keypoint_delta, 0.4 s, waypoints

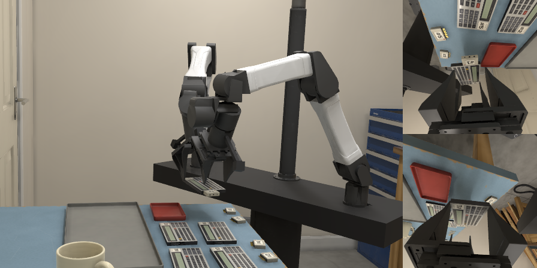R -4 332 1415, 19 88 -44, 91 1 41, 69. L 49 302 1264, -20 86 48, -92 0 -40, 56. Camera 421, 1 15 99, 100 -4 0

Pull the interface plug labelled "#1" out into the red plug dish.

R500500500509500504491500496 L496535508499499499499500498
